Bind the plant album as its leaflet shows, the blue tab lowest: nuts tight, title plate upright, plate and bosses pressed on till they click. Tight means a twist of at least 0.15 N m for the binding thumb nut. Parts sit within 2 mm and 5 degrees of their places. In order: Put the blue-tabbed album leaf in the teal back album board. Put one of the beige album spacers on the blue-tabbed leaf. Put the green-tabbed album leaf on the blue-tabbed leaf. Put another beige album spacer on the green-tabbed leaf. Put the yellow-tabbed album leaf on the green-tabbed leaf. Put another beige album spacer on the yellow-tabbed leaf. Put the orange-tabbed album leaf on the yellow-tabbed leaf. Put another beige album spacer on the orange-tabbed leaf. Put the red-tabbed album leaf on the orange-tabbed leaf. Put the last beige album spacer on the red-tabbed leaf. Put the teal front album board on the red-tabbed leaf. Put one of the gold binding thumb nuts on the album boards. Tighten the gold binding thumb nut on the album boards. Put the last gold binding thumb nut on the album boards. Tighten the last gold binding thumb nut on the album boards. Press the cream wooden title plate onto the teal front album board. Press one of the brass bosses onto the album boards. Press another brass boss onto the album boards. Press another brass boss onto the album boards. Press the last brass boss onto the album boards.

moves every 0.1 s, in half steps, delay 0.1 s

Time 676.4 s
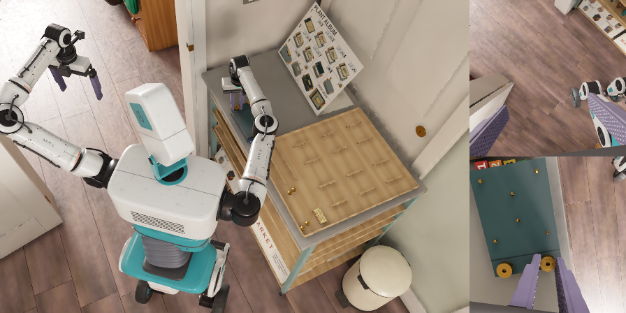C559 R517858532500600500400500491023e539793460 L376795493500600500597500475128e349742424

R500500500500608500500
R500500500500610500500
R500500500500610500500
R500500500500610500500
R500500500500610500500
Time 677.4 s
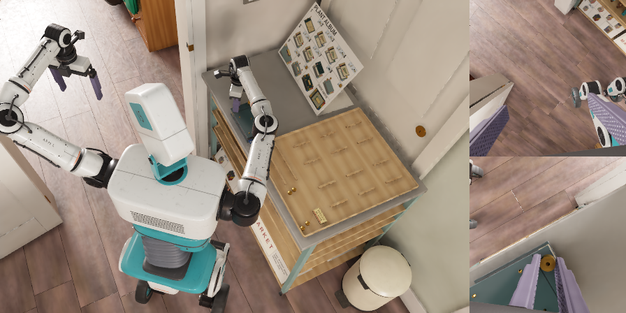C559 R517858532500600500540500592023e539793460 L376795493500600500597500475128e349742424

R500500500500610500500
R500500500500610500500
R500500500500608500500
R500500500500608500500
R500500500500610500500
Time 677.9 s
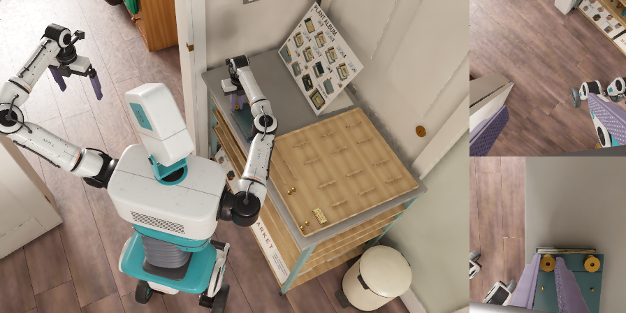C559 R517858532500600500599500512023e539793460 L376795493500600500597500475128e349742424

R500500500500610500500
R500500500500610500500
R500500500500610500500
R500500500500610500500
R500500500500610500500
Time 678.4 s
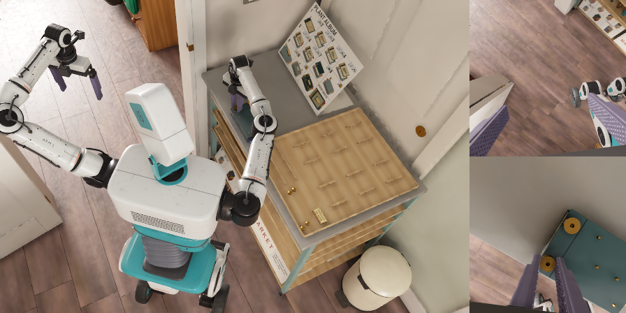C559 R517858532500600500560500420023e539793460 L376795493500600500597500475128e349742424

R500500500502608500500
R500500500502608500500
R500500500500610502500
R500500500500610502500
R500500500500610500500
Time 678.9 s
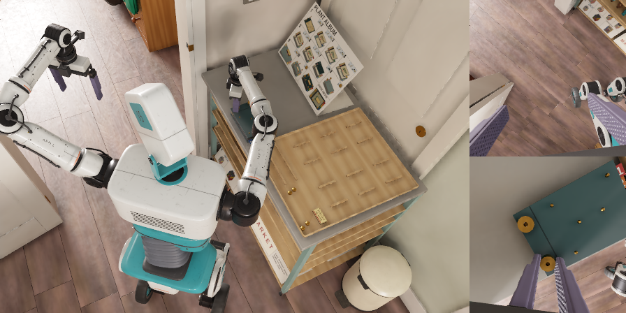C559 R517859532500600500461500408023e539793460 L376795493500600500597500475128e349742424

R500500500500602500510
R500500500500562500508
R500500500500522500500
hold
hold
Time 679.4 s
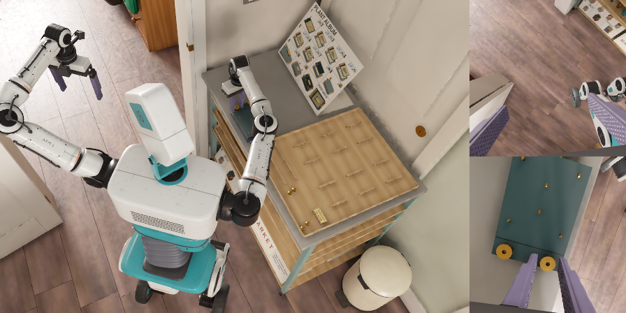C559 R517859532500600500416500446033e539793460 L376795493500600500597500475128e349742424

hold
hold
hold
R500500500500454500500
R500500500500406500500
R500500500500392500500
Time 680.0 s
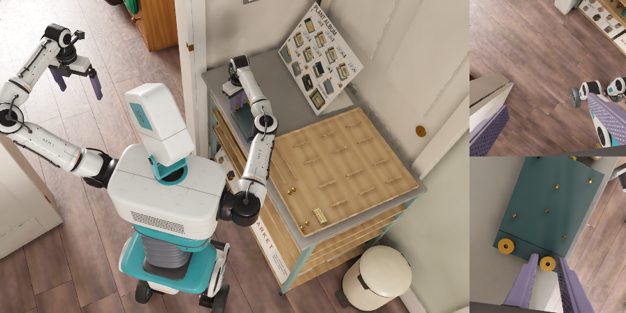C559 R517858532500600500440500420031e539793460 L376795493500600500597500475128e349742424

R500500500500392500500
R500500500500390500500
R500500500500390500500
R500500500500390500500
R500500500500390500500
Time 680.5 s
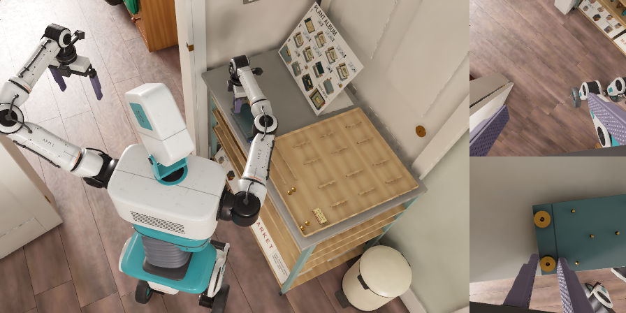C559 R517858532500600500539500408031e539793460 L376795493500600500597500475128e349742424

R500500500502390500500
R500500500502390500500
R502500500500392498500
R500500500500392498500
R500500500500390500500
